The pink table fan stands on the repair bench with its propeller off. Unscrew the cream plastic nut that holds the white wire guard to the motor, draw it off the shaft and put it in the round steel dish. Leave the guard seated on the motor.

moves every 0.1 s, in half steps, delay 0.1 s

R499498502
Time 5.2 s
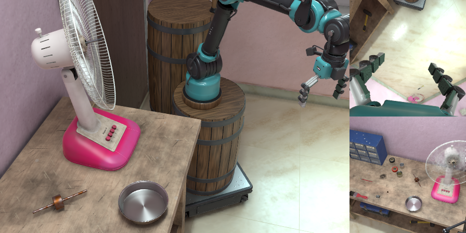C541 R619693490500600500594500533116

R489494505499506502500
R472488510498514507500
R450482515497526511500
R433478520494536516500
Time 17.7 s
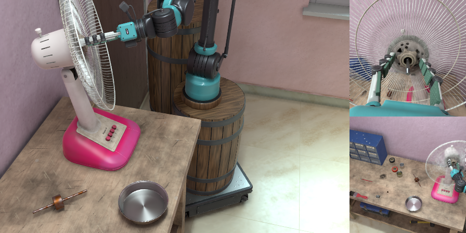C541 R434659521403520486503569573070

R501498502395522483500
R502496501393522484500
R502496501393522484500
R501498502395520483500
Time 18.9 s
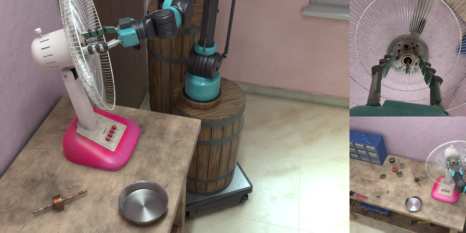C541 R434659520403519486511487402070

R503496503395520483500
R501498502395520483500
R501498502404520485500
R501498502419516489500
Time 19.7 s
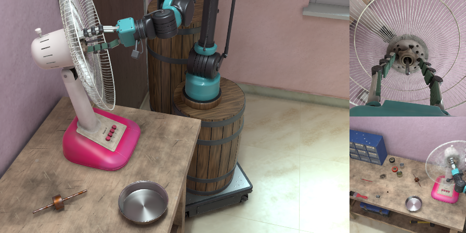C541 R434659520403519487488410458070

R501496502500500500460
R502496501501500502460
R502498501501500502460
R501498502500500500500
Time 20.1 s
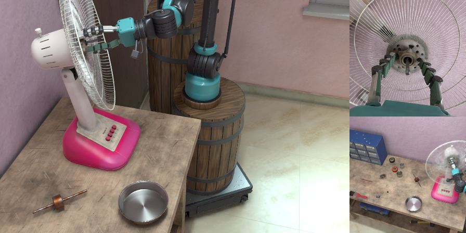C541 R434659521403519487489410458070

hold
R501496504500500500460
R503496503500500500460
R503496503500500500490
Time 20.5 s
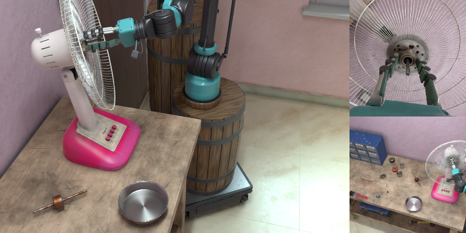C541 R434659521403519487488410458050

R503496503504500501490
R503496503535494506490
R503496503568486511500
R503496503590482515500
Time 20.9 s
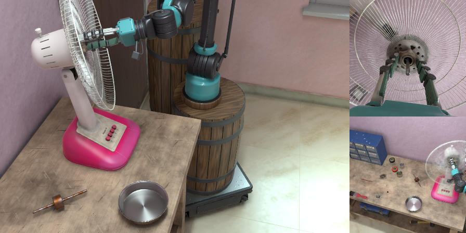C541 R434659521403519486492419442049

R503496503601480516500
R503496503605480517500
R503496503606480519500
R503496503607480516500
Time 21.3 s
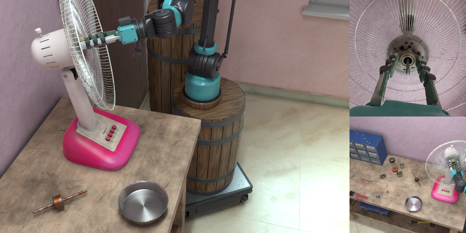C541 R434659521403519486511482402049

R503496503608480518500
R503496503606480519500
R503496503606480519500
R503496503606480519500
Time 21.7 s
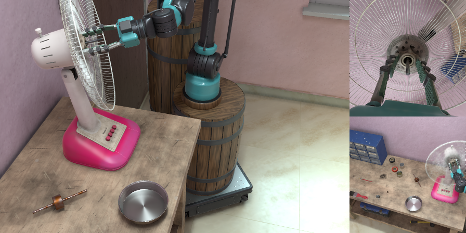C541 R434659521403520485524567430049

R503496503606480519500
R503496503608480518500
R503496503608480518500
R503496503606480519500
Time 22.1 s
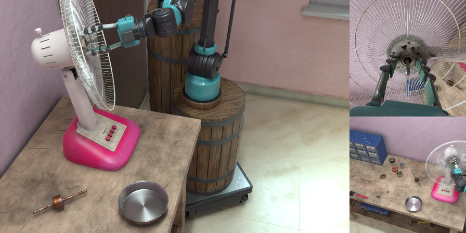C541 R434659520403521486520598505049

R503496503606480519500
R503496503606478519500
R503496503606478519500
R503496503606478519500
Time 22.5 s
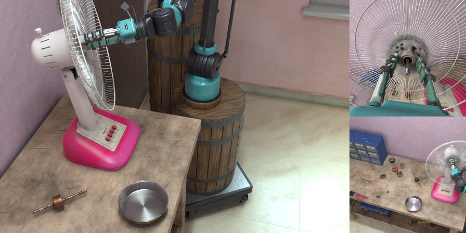C541 R434659520403521486505572570049

R503496503606478519500
R503496503606478519500
R503496503608478518500
R503496503608478518500
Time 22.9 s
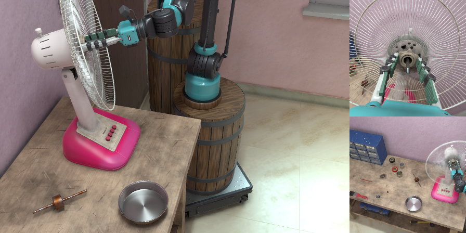C541 R434659520403520487486499599049

R503496503603478517500
R503496503594480516500
R503496503581484513500
R503496503548490509500
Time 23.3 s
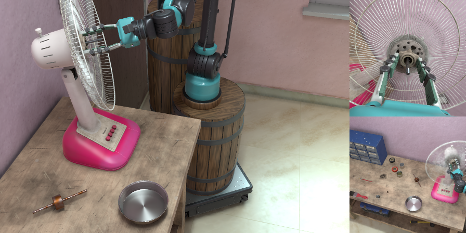C541 R434659521403519487477426563049

R503496503518496503500
hold
hold
R503496503498500499521
hold
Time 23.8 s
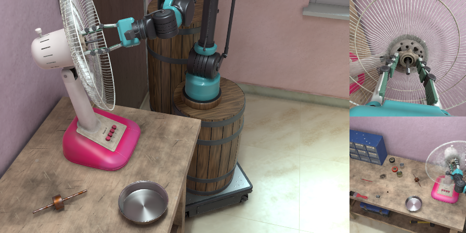C541 R434659521403519487477421556049

hold
R503496503500500500500
hold
hold
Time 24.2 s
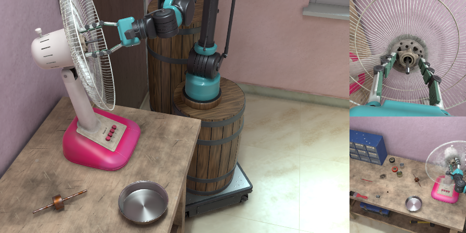C541 R435659521403520487477421556070

R501498502494502500500
R501496502465506494500
R501496502432512489500
R501498502411518487500
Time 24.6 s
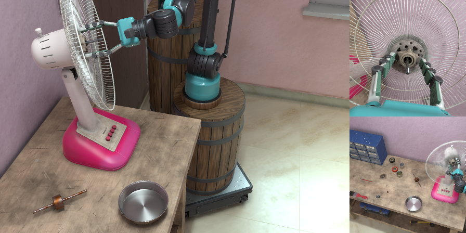C541 R434659521403520487477428565070

R502498501397522485500
R502496501393522484500
R501496502393520484500
R501498502395520483500
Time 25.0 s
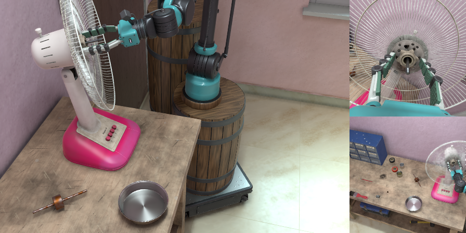C541 R435659521403520487485494599070

R501498504395522483500
R503498503393522484500
R502496501393522484500
R501496502395522483500
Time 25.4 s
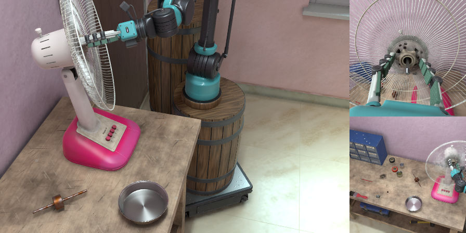C541 R435659521403520486506576565070

R501498502395522483500
R501498502393522484500
R501496502393520484500
R501496504395520483500
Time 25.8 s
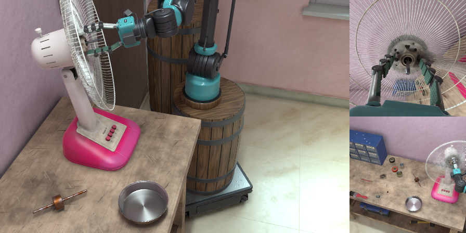C541 R434659521403520486520598499070

R503498503395522483500
R502498501393522484500
R501498502393522484500
R501496502395522483500
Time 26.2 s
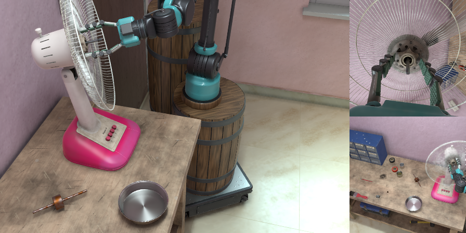C541 R434659521403519486523563426070

R502496501395522483500
R502498501393520484500
R501498502393520484500
R501496504395522483500
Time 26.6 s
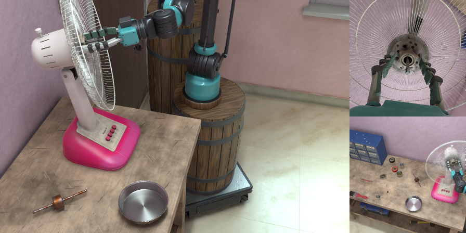C541 R434659521403519486509477403070

R501496504395522483500
R502498501404520485500
R502498501419516489500
R501496502452508493500
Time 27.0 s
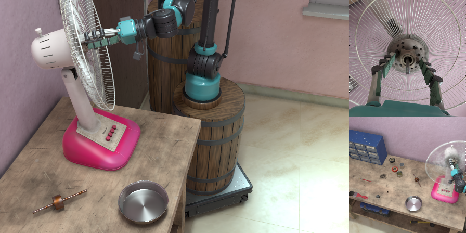C541 R434659521403519487492421439070

R501496502483502499500
hold
hold
R501498502500500500460
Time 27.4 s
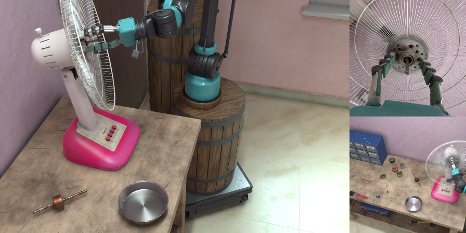C541 R434659521403519487488410458070

R501498502500500500460
R503498503500500500460
hold
R501496502500500500460
R501496502500500500460
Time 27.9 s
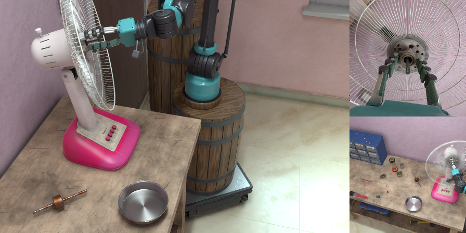C541 R434659521403519486488410458050

R501496502500500500490
R501496502500500500490
R501496502507500502490
R501496502535494506500
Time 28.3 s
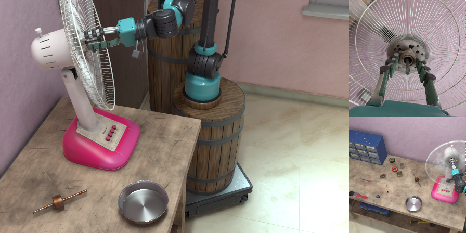C541 R434659521403519487488410458049

R501496504568486511500
R501496504590482515500
R501496502601480516500
R501496502605480517500
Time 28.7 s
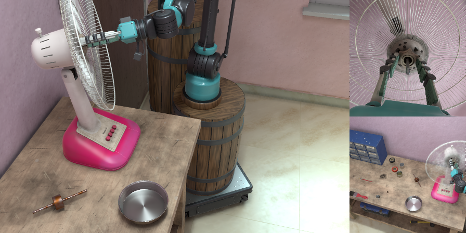C541 R435659521403519486501445417049

R502496501605480517500
R502496501607480516500
R503496503608480518500
R501496504608480518500
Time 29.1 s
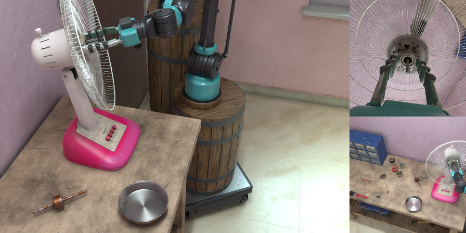C541 R435659521403519486519523404049

R501496504605480517500
R501496504606480519500
R501496502608480518500
R501496502608480518500
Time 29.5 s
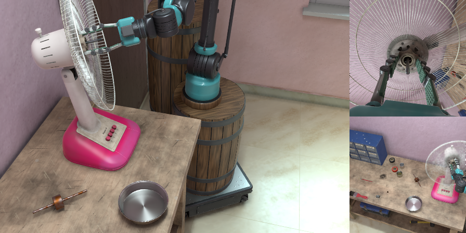C541 R435659521403520485524590465049

R501496502606480519500
R501496504606480519500
R501496504606480519500
R501496504606480519500
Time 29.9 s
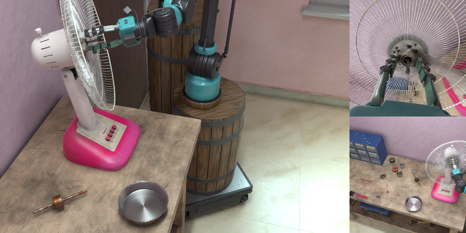C541 R435659521403520486514593535049

R501496504606480519500
R501496504608480518500
R501496504608478518500
R501496504606478519500
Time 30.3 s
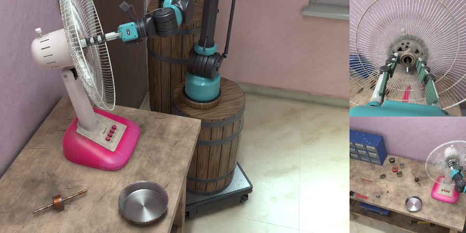C541 R435659521403521486495538592049

R501496504606480519500
R501496504606478519500
R501496504605478517500
R501496504597482517500
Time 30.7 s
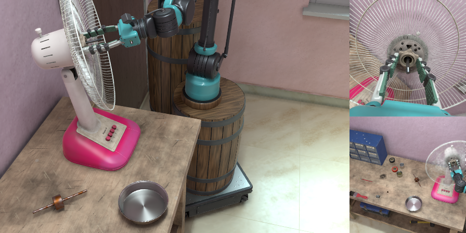C541 R435659521403520487479459589049

R501496504581484513500
R501496504548490509500
hold
hold
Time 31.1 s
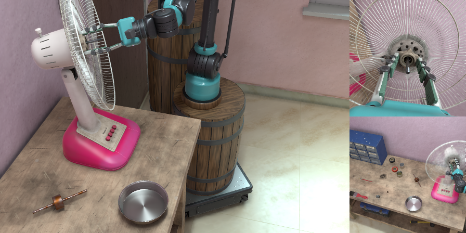C541 R435659521403520487476421556049

hold
R501496502500502500521
hold
hold
hold
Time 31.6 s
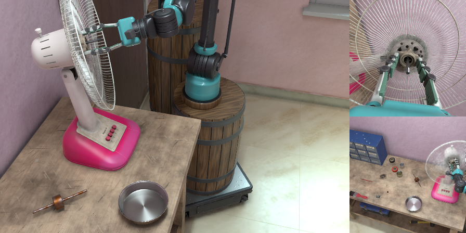C541 R435659521403520487476421556049

hold
hold
hold
hold
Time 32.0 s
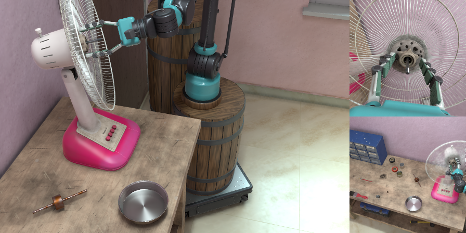C541 R435659521403520487476421556070

R503498503480502497500
R503498503448510493500
R502496501419516489500
R501496502404520485500
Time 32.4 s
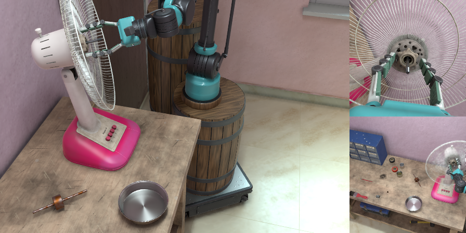C541 R435659521403520487477433571070

R501498502395520485500
R501498502393522484500
R502498501393522484500
R502496501395522483500
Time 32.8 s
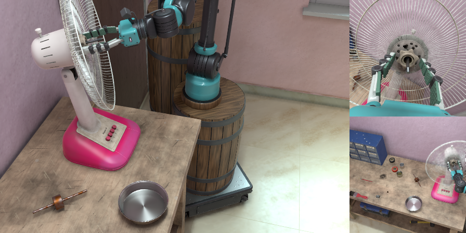C541 R435659521403520487487504599070

R501496502395520483500
R501498504393520484500
R501498504393522484500
R501496502395522483500
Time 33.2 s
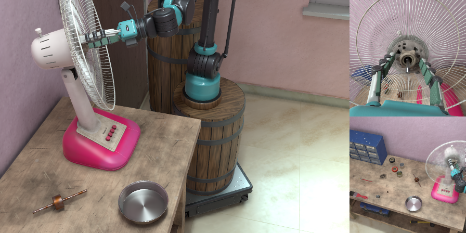C541 R435659521403520486508582557070

R501496502395522483500
R503498503393522484500
R502498501393522484500
R501498502395522483500
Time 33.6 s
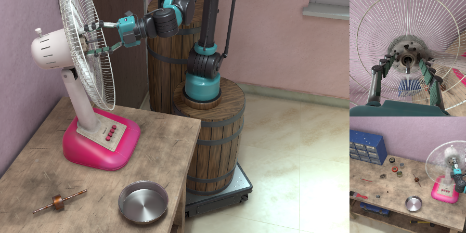C541 R435659521403520486522595478070

R501498502395520483500
R502496501393520484500
R503496503393522484500
R501496504395522483500
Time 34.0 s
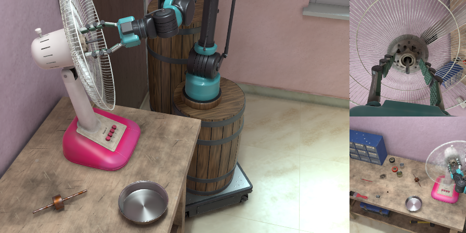C541 R435659521403519486523555420070

R501498502395522483500
R501498502393522484500
R502498501393520484500
R502496501393520484500
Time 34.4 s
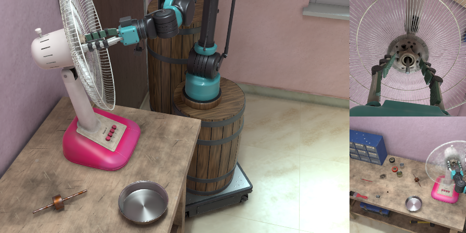C541 R435659521403519487506467406070

R501496502399520484500
R501498502410518485500
R501498502435514490500
R502496501470506496500
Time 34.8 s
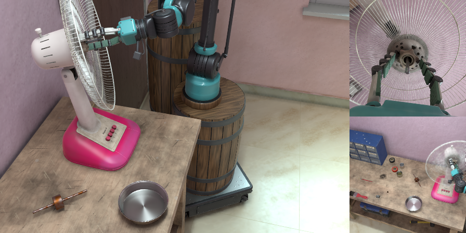C541 R435659521403519487491416446070

hold
R501498504500500500500
hold
R501498502500500500460
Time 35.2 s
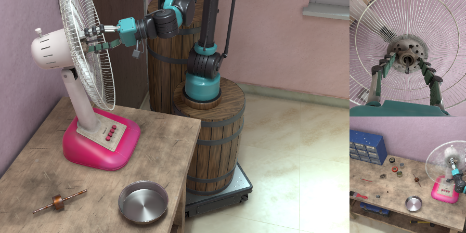C541 R435659521403519487488410458070

R502496501500500500460
R502496501500500500460
hold
hold
R501498502500500500460
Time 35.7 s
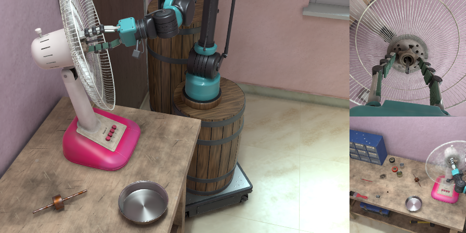C541 R435659521403519487488410458060

R501498502500500500460
R501496502500500500490
R501496502518496503490
R503496503553490509490
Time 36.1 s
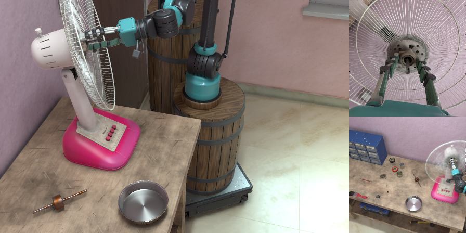C541 R435659521403519487488410458049

R503496503581484513500
R503496503596480515500
R503496503603480517500
R502496501605480517500
